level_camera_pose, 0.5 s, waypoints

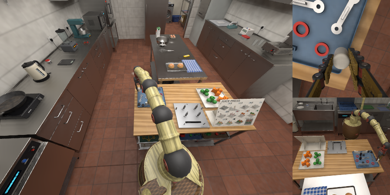R -91 888 853, 0 100 1, -92 0 -39, 33. Base. Camera 1792, 0 78 62, 100 0 0
R477722463500600501408500461033 B500500500

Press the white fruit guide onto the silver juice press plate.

R488708459500600500408500461000
